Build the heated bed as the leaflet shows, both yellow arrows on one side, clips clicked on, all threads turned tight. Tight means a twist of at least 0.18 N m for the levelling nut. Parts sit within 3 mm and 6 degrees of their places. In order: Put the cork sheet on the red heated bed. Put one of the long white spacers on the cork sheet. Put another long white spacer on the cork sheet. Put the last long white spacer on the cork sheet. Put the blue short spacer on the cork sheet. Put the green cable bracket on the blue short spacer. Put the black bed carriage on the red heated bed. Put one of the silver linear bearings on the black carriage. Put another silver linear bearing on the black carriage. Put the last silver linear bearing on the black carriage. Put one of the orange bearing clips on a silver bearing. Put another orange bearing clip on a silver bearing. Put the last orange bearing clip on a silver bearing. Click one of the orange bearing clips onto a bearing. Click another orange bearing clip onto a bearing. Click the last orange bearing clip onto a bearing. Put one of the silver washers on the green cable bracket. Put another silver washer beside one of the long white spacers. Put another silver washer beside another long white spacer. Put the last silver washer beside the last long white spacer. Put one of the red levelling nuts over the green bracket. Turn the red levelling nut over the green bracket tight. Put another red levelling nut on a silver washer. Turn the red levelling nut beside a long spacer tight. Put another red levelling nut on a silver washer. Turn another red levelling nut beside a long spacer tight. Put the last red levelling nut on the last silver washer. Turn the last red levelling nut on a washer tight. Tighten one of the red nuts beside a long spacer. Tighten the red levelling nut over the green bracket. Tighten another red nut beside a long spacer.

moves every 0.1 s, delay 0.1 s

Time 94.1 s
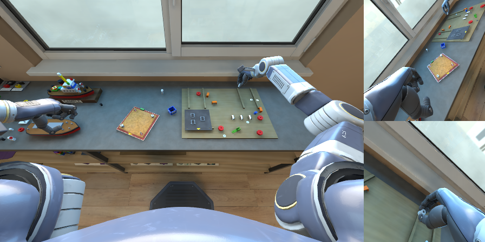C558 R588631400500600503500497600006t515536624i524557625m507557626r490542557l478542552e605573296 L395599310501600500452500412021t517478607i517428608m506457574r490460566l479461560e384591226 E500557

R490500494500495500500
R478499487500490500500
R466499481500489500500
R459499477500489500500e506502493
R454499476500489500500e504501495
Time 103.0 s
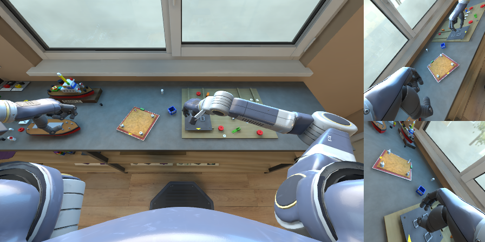C558 R516632342496600504439495579023t515528625i524566625m506566625r490540566l479539560e609581288 L395599310501600500452500412021t517478607i517428608m506457574r490460566l479461560e384591226 E500557

R554499511500513499500
R554499511500513499500e520495470
R554499511500514500500e517493472
R553500510499514500500e514494474
R553500510499514500500e511495476
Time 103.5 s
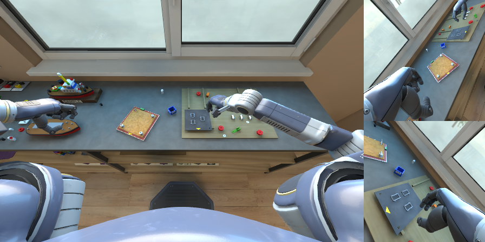C558 R542632348498600505460495591023t515528625i524566625m506566625r490540566l479539560e618579275 L395599310501600500452500412021t517478607i517428608m506457574r490460566l479461560e383591226 E500557

R553499511500514500500e509495478
R554499511500514499500e508496480
R554499511500514499500e506496483
R554499511500514500500e505496485
R553499511500514500500e504496489
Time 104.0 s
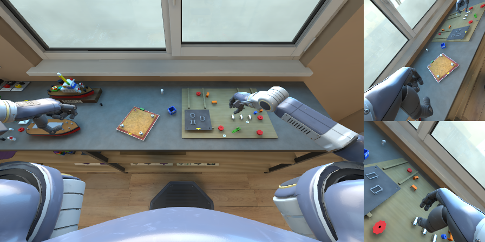C558 R574632355500600504488496599023t515528625i524566625m506566625r490540566l479539560e623576261 L395599310500600500452500412021t517478607i517428608m506457574r490460566l479461560e383591226 E500557

R553500510500514499500e503496492
R553500511500514500500
R552501511500514500500
R544510508500514500500
R534519506500513499500e497508503
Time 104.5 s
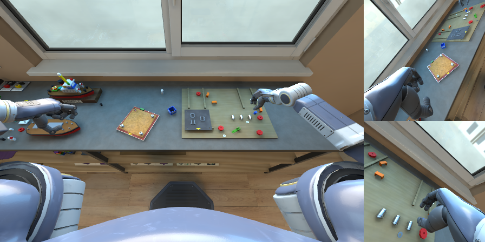C558 R603633361500600503514497599023t515528625i524566625m506566625r490540566l479539560e623576258 L395599310500600500452500412021t517478607i517428608m506457574r490460566l479461560e383591226 E500557

R518521504500509499500e497507505
R505518501500504500500
R500510499
hold
hold
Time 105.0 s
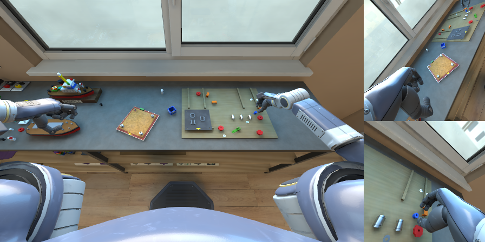C558 R610641362501600503525497597023t515528625i524566625m506566625r490540566l479539560e622579259 L395599310500600500452500412021t517478607i517428608m506457574r490460566l479461560e383591226 E500557

hold
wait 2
R499500499
R498500499
hold
hold
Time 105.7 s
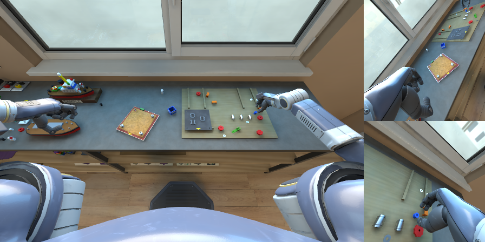C558 R609641362501600503525497597023t515528625i524566625m506566625r490540566l479539560e622579260 L395599310500600500452500412021t517478607i517428608m506457574r490460566l479461560e383591226 E500557

R500499500500501500500
hold
R500505499
R501515499
R501520499
R500518500
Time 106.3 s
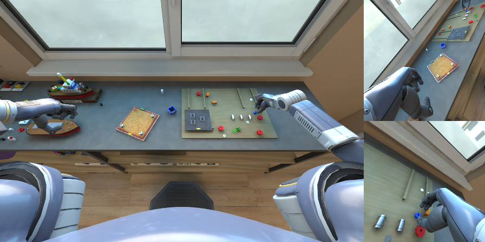C558 R610646363501600503526497597023t515528625i524566625m506566625r490540566l479539560e621583260 L395599310500600500452500412021t517478607i517428608m506457574r490460566l479461560e383591226 E500557

R500512499
R500505499
hold
hold
Rt500507500i500495500m500495500
hold
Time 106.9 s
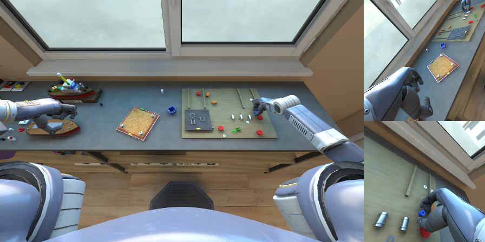C558 R610650363501600503526497597023t515528625i524566625m506566625r490540566l479539560e620585260 L395599310500600500452500412021t517478607i517428608m506457574r490460566l479461560e383591226 E500557

Ri500494500m500495500
Rt500506500i499494500m500495500
Rt500506500i500494500m500495500
Rt500506500i500494500m500494500
Rt500504498i500498499m500498499
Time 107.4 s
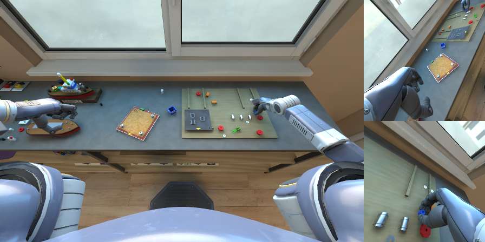C558 R610650363501600503526497597007t515536625i524558626m506559626r490540566l479539560e620585260 L395599310500600500452500412021t517478607i517428608m506457574r490460566l479461560e383591226 E500557

Rt501508496i499497498m500497497r500501499l500500499
Rt501513495i498496498m500496497r500500497l500500497
Ri498495498
Rm500495498r500500497
Ri499494498r500500497l501501498
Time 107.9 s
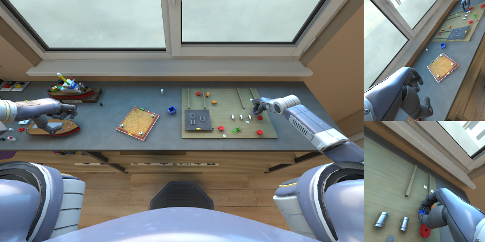C558 R610650363501600503526497597006t515538624i524558626m506559625r490540563l479539557e620585260 L395599310500600500452500412021t517478607i517428608m506457574r490460566l479461560e383591226 E500557

Rl501501498
Rr500500497l501501498
Rl500500498
R500494499t502511497r500501497l500500498
R500485499
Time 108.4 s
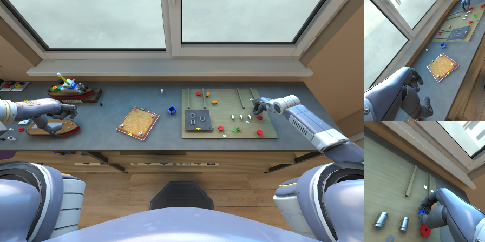C558 R610650363501600503526497597005t515538624i524557625m507559625r490540559l479540554e620584260 L395599310500600500452500412021t517478607i517428608m506457574r490460566l479461560e383591226 E500557

R500475499r500501498l500501498e506484499
R500466499
R500464499
R499468499r499501499l500501499
R500478499
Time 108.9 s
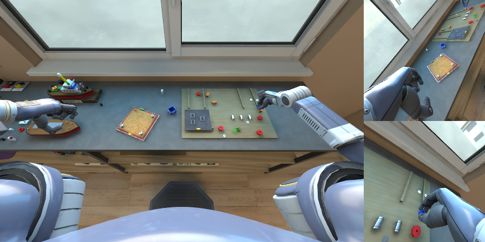C558 R610635363501600503526497597005t515538625i524558625m507559625r490541557l479541552e623576259 L395599310500600500452500412021t517478607i517428608m506457574r490460566l479461560e383591226 E500557

R500490499
Rr500502499
hold
hold
B500504500
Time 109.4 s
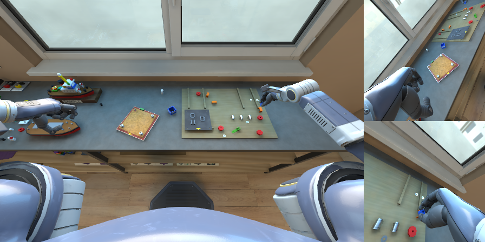C558 R610631363501600503526497597005t515538625i524558625m507559625r490543556l478542551e624575259 L395599310500600500452500412021t517478607i517428608m506457574r490460566l479461560e383591226 E500557

B500515500
B499531500
B499544501
B499552501
B499554500
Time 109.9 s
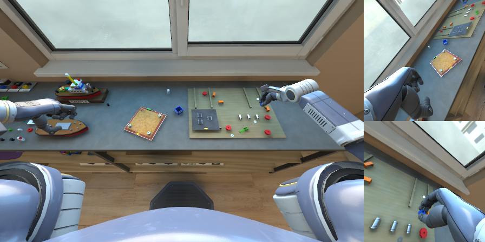C558 R609631363501600503526497597005t515538625i524558625m507559625r490543556l478542551e623575260 L394599310500600500452500412021t517478607i517428608m506457574r490460566l479461560e383591226 E500557

B499549500
B499538500
B500523500
hold
hold
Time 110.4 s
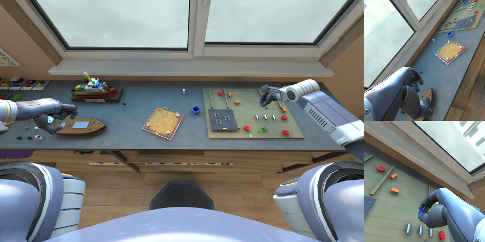C558 R611630363501600503526497597005t515538625i524558625m507559625r490543556l478542551e626575259 L396599310501600500452500412021t517478607i517428608m506457574r490460566l479461560e385591226 E500557

hold
hold
hold
hold
hold
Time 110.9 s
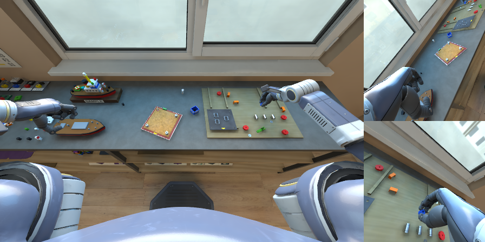C558 R610631363501600503526497597005t515538625i524558625m507559625r490543556l478542551e624575259 L395599310500600500452500412021t517478607i517428608m506457574r490460566l479461560e384591226 E500557

hold
hold
R489500499500497500500
R475499500500494500500
R462499501500493500500
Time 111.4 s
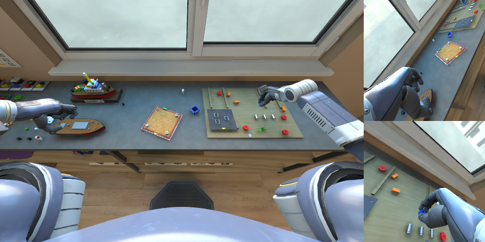C558 R604631363501600503521497598005t515538625i524558625m507559625r490543556l478542551e623575260 L395599310500600500452500412021t517478607i517428608m506457574r490460566l479461560e383591226 E500557

R454499501500492500500e496501515
R450499501500492500500e495500518
R449499501500493500500e493502521
R448500501500493500500e491504523
R449500501500493500500e490504524
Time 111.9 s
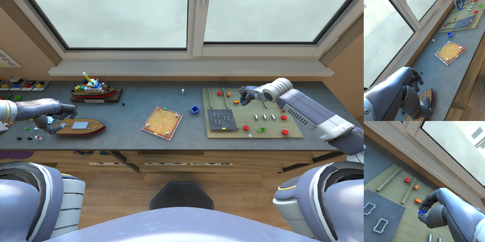C558 R578631364501600503508497600005t515538625i524558625m507559625r490543556l478542551e620577270 L395599310500600500452500412021t517478607i517428608m506457574r490460566l479461560e383591226 E500557

R449499501500493500500e488503526
R449499501500492501500e485504527
R449499501500492501500e483503528
R449500501500493500500e481503529
R449500501501493500500e478502530
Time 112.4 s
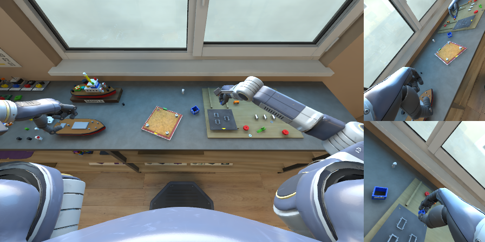C558 R549631365500600503494497600005t515538625i524558625m507559625r490543556l478542551e612578285 L395599310500600500452500412021t517478607i517428608m506457574r490460566l479461560e383591226 E500557

R450499501501493500500e477501529
R450499501500493500500e474501529
R450499501500492500500e472501528
R450499501500492501500e469500527
R450499501500493501500e468500525
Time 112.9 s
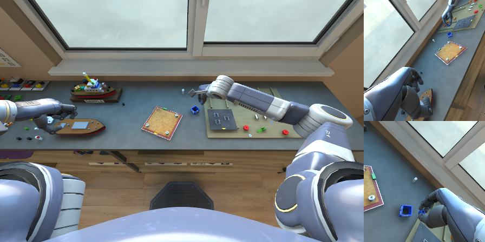C558 R524631365500600503481497598005t515538625i524558625m507559625r490543556l478542551e601579298 L395599310500600500452500412021t517478607i517428608m506457574r490460566l479461560e384591226 E500557

R450499501501493500500e465499524
R450500501501493500500e464499522
R450499501500493501500e462499520
R450499501500493501500e462498517
R450499501501492500500e459497515
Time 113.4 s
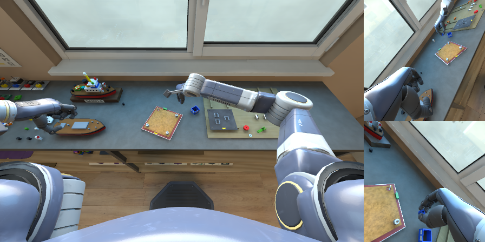C558 R493631367499600503467497594005t515538625i524558625m507559625r490543556l478542551e577578312 L395599310500600500452500412021t517478607i517428608m506457574r490460566l479461560e384591226 E500557

R450499501501492500500e457497513
R450500501500493501500e457498510
R452503501500493501500e459499506
R462512500501493500500
R475520500501493500500
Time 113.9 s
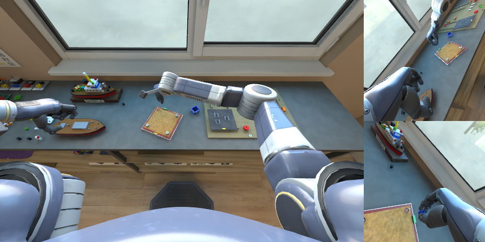C558 R469632368499600502455497589005t515538625i524558626m507559625r490543556l478542551e559577316 L395599310501600500452500412021t517478607i517428608m506457574r490460566l479461560e384591226 E500557

R488522500
R498517499500498501500
R502509499
hold
hold
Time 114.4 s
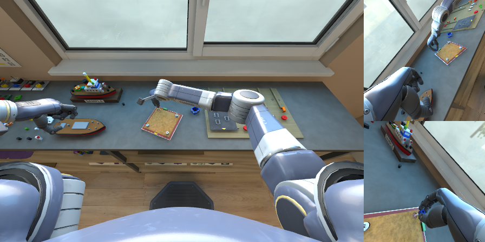C558 R464641368499600502450497586005t515538625i524558625m507559625r490543556l478542551e552581315 L395599310500600500452500412021t517478607i517428608m506457574r490460566l479461560e384591226 E500557

hold
Rt503511496i498493497
hold
R502499499
hold
R502499499
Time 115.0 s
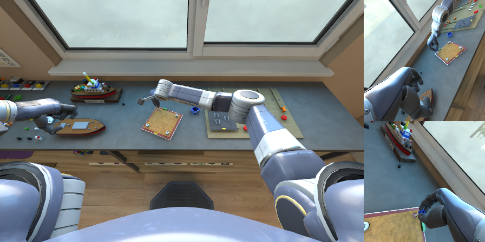C558 R464641368498600503450497586005t516538624i524558625m507559625r490543556l478542551e552581315 L395599310501600500452500412021t517478607i517428608m506457574r490460566l479461560e384591226 E500557

hold
hold
R500501498
R500503498501500501500
R500504498t501511497i499493498
R501503498
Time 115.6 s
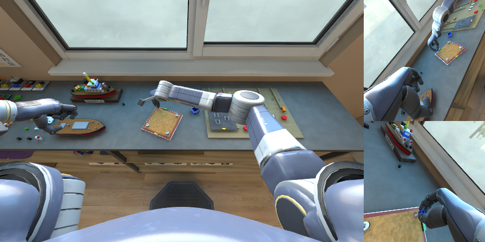C558 R464642368498600503450496586005t516537624i524558625m507559625r490543556l478542551e552582315 L395599310501600500452500412021t517478607i517428608m506457574r490460566l479461560e384591226 E500557

R501503499
R501503499
R501502499
hold
hold
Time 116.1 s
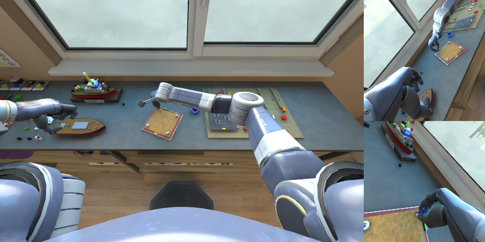C558 R464644367498600503450496586005t516537625i524557625m507559625r490543556l478542551e552583315 L395599310501600500452500412021t517478607i517428608m506457574r490460566l479461560e384591226 E500557

R500506499
R499513499e494503499
R499515499
R500512498t501508497i499496498m499496498
R500507498t501503499i500499500m500499500
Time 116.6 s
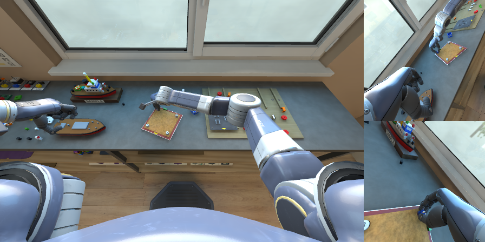C558 R464649368498600503450496586005t515537625i524557625m506558625r490543556l478542551e551585314 L395599310500600500452500412021t517478607i517428608m506457574r490460566l479461560e384591226 E500557

Rt500499500i500501500m500501500
Rt500498500i500503500m501503500
Rt501497500i500504500m500504500
Rt501496500i500505500m500504500
Rt500493500i500506500m500507500r500498504l501498503
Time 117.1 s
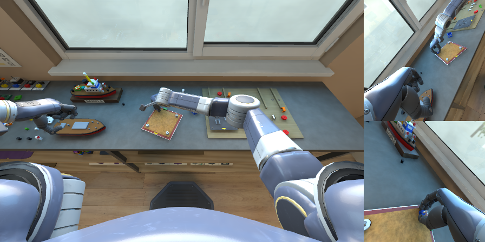C558 R464650367498600503450496586012t515534625i524560625m507562625r490543556l478542551e551585314 L395599310501600500452500412021t517478607i517428608m506457574r490460566l479461560e384591226 E500557

Rm500503500l500499503
Rm500501500r500498507l501498505
Rt500499499r500500504l500499503
Rr500500502
Rr500500502l500500502
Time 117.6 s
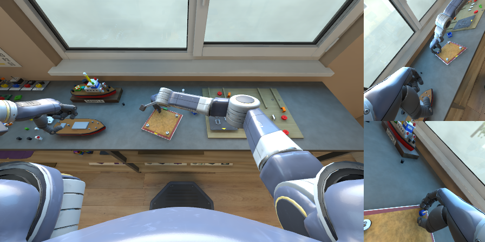C558 R464650367498600503450496586022t515528624i524566625m506566625r490541563l478540557e551585314 L395599310501600500452500412021t517478607i517428608m506457574r490460566l479461560e384591226 E500557

hold
Rr500500502
Rr500500502l500500502
R501498499
R501487499r500499501
R502474499t500499500i499501500m500501500r500499501l501499501
R509463497e513483506
R520459495i500501500e523481506
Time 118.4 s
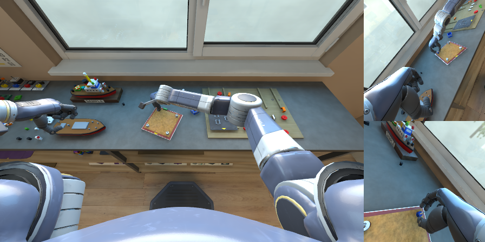C558 R464643367498600503450496586023t515528624i524566625m506566625r490540566l479539560e554581315 L395599310501600500452500412021t517478607i517428608m506457574r490460566l479461560e384591226 E500557

R535470492e536489501
R547486489500501499500e545499494
R554496488e549502489
R554499487499501500500e550503484
R554500487e548503480
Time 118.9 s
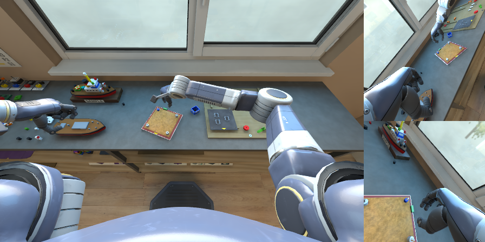C558 R483632363498600504451496587024t515527624i524567625m506566625r490540566l479539560e573578313 L395599310501600500452500412021t517478607i517428608m506457574r490460566l479461560e384591226 E500557

R553500487e546503476
R553500487e544501473
R554500488e543498470
R554500488499501500500e539497468
R553500488e537496465
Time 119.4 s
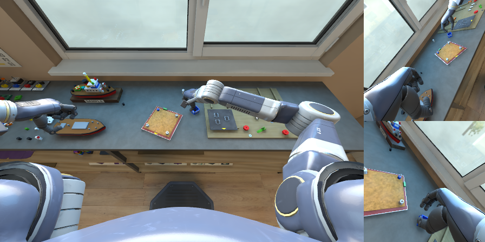C558 R515632356498600503451496587024t515527624i524567625m506566625r490540566l479539560e603579296 L395599310501600500452500412021t517478607i517428608m506457574r490460566l479461560e384591226 E500557

R553500488e534494463
R553500488e531492461
R553500487500501499500e528491459
R553499488e524490459
R553499488e520489459
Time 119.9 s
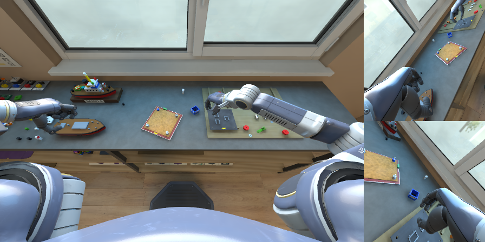C558 R541632351498600503453496588024t515527624i524567625m506566625r490540566l479539560e617576278 L395599310501600500452500412021t517478607i517428608m506457574r490460566l479461560e383591226 E500557

R553500488e517488459
R553500488499501500500
R553500488
R553499488
R553499488e503499467
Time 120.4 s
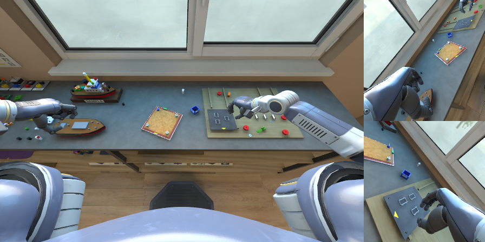C558 R573632344498600502454497589024t515527624i524567625m506566625r490540566l479539560e626571251 L395599310501600500452500412021t517478607i517428608m506457574r490460566l479461560e383591226 E500557

R553500488e501501470
R553500488500501499500e499503474
R552501488e498505478
R550503488e497508483
R542512490500500500500e496512489
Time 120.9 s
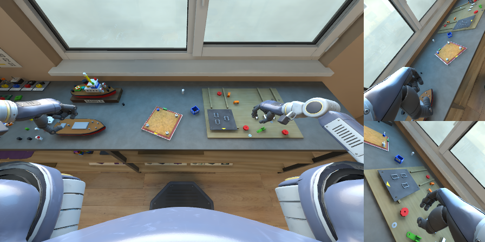C558 R602633338499600502455497589024t515527624i524567625m506566625r490540566l479539560e625574237 L395599310500600500452500412021t517478607i517428608m506457574r490460566l479461560e383592226 E500557

R532521492e496513495
R517523496
R506518498
R500510499
hold
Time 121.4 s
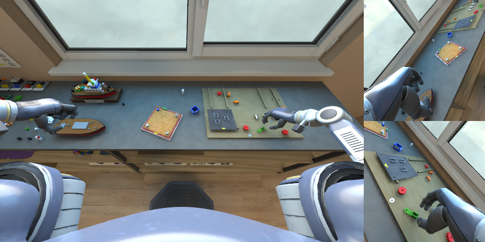C558 R613642335499600502455497589024t515527624i524567625m506566625r490540566l479539560e623579236 L395599310500600500452500412021t517478607i517428608m506457574r490460566l479461560e383591226 E500557

R499499499500501500500
R500499499
hold
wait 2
R499499499
R498500499
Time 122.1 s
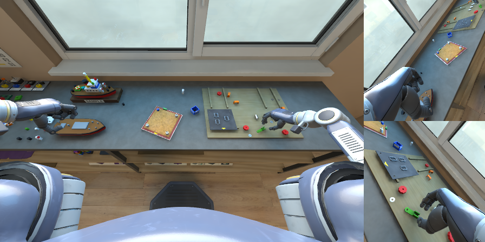C558 R613643335499600502456497590024t515527624i524567625m506566625r490540566l479539560e623580236 L395599310500600500452500412021t517478607i517428608m506457574r490460566l479461560e383591226 E500557

hold
hold
hold
R500509500
R501518500
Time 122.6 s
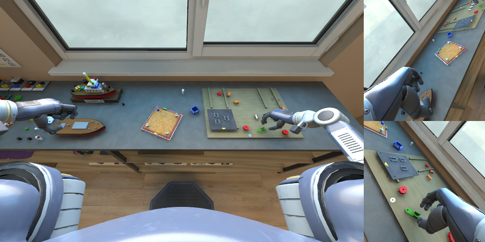C558 R613643335499600502456497590024t515527624i524567625m506566625r490540566l479539560e623580236 L395599310500600500452500412021t517478607i517428608m506457574r490460566l479461560e383591226 E500557

R500519500
R500515500500500499500
R500508499e500501503
hold
hold
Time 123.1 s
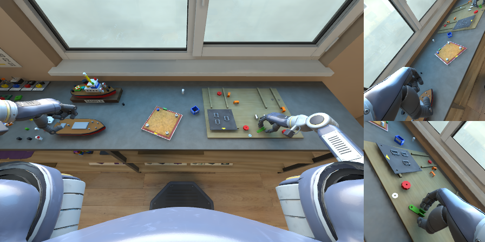C558 R613651335500600502455498590024t515527624i524567625m506566625r490540566l479539560e622584237 L395599310500600500452500412021t517478607i517428608m506457574r490460566l479461560e383591226 E500557

Rt500503500i500496500m500496500
Rt500504500m500495500
Ri500495500m500495500
Rt500503500i500495500m500495500
Rt500503500i500495500m500495500
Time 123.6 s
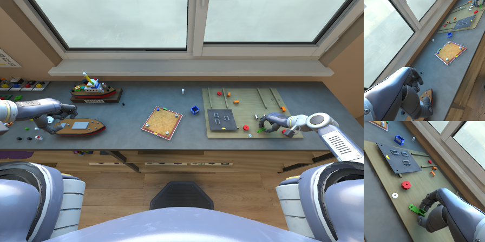C558 R613651335500600502455498590015t515531624i524561625m506561625r490540566l479539560e622584237 L395599310500600500452500412021t517478607i517428608m506457574r490460566l479461560e383591226 E500557

Ri500495500m500495500
Rt500498500i500495500m500495500
R500500499t500505499i499498499m500497499l500500499
Rt501517495i498494497m499494496r500500498l500500498
Rt503528490i498491496m499491494r500500497l501500497
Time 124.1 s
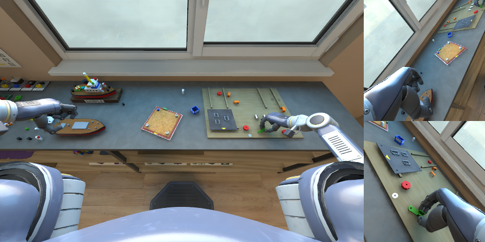C558 R613651335500600502455498590011t515531624i524557625m507556626r490540566l479539560e622584237 L395599310500600500452500412021t517478607i517428608m506457574r490460566l479461560e383591226 E500557

Rt503528488i498488495m499489493r500500497
Rt503527489i498487495m499487494r500500497l501501497
Ri497486495r500500497
Rt503525490r500500497l500500498
Rt503526489m499486493r500500497l500500498
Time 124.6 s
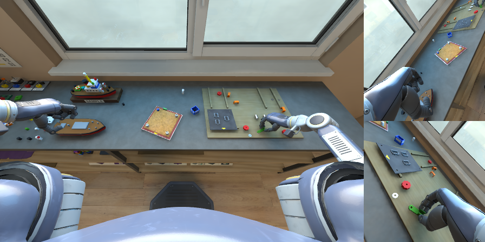C558 R613651335499600502456498590008t515534624i524557625m506557625r490540561l479540555e622584237 L395599310500600500452500412021t517478607i517428608m506457574r490460566l479461560e383591226 E500557

R500498499
R500490500r500501497l500501498
R500480500
R500470499
R500464499r499501499l500501499e507478498
